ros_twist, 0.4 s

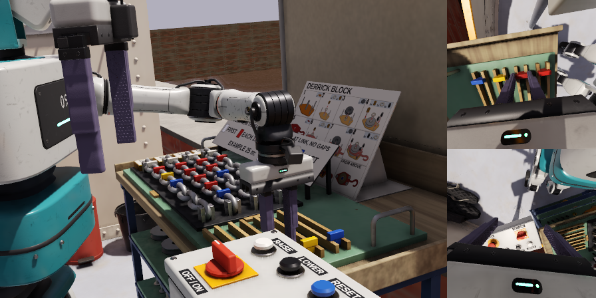R 289 -235 329, 0 0 -100, 0 100 0, 128. L 489 67 52, 0 0 -100, -88 -47 0, 33. Base. Camera 470 -797 454, -8 97 -24, 99 7 -8

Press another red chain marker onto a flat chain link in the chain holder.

right_twist: {linear: {x: 0.000, y: 0.000, z: 0.000}, angular: {x: 0.00, y: 0.00, z: 0.00}}
right_gripper: {position: 0.128}
left_twist: {linear: {x: 0.000, y: 0.000, z: 0.043}, angular: {x: 0.00, y: 0.00, z: 0.00}}
left_gripper: {position: 0.023}
cmd_vel: {linear: {x: 0.000, y: 0.000}, angular: {z: 0.000}}
